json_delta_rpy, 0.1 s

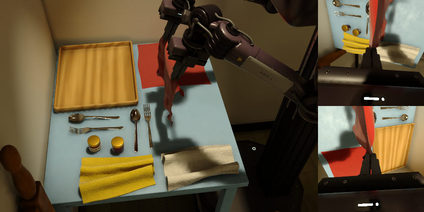R 405 -132 301, 34 0 -94, 94 0 34, 2. L 406 57 302, 34 -1 -94, -94 0 -34, 2. Base. Camera 549 809 1039, -8 -65 -75, -99 12 0

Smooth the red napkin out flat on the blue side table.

{"right": {"grip": 0.04}, "left": {"grip": 0.04}}
